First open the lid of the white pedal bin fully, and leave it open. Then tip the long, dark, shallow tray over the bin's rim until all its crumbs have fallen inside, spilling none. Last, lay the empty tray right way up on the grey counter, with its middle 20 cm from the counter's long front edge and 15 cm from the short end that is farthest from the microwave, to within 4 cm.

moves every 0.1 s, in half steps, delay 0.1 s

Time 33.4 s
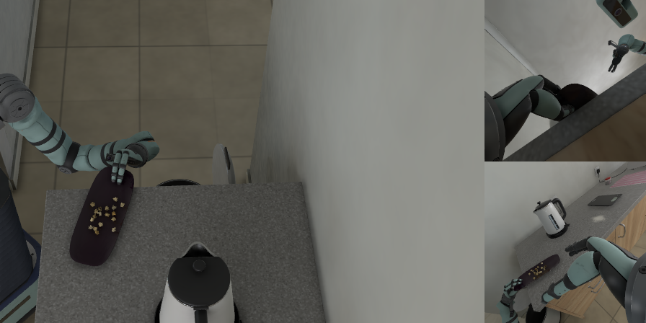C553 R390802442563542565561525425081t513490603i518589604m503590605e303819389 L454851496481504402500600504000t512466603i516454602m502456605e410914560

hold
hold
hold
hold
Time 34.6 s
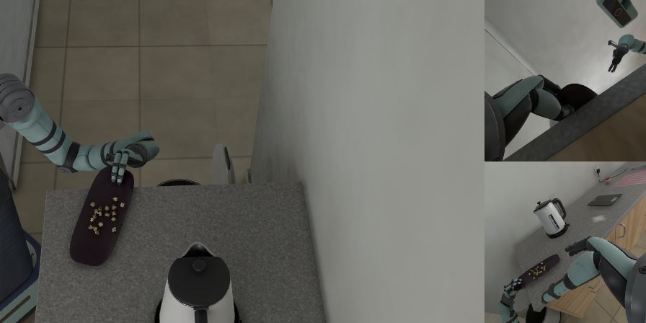C553 R390802442563542565561525425081t513490603i518589604m503590605e303819389 L454851496481504402500600504000t512466603i516454602m502456605e410914560

hold
hold
hold
hold
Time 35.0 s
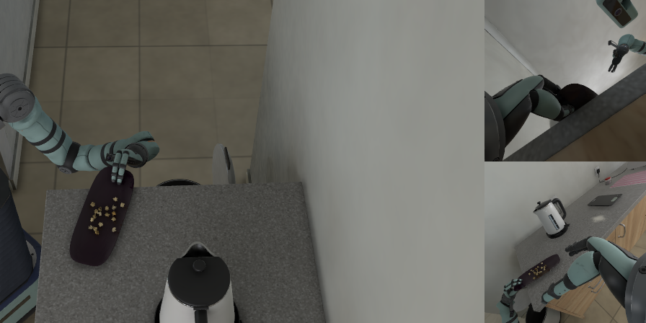C553 R390802442563542565561525425081t513490603i518589604m503590605e303819389 L454851496481504402500600504000t512466603i516454602m502456605e410914560

hold
Lt500479489
hold
hold
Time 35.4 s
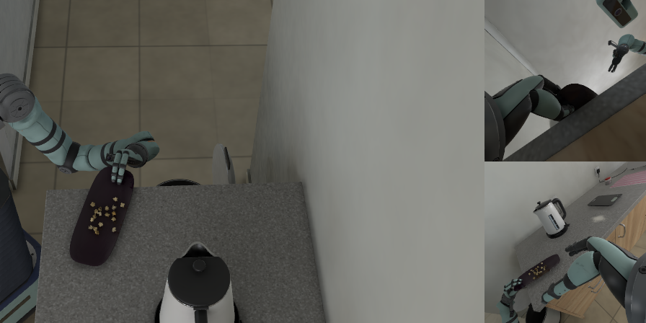C553 R390802442563542565561525425081t513490603i518589604m503590605e303819389 L454851496481504402500600504000t512466603i516455602m502456605e410914560

hold
hold
hold
hold
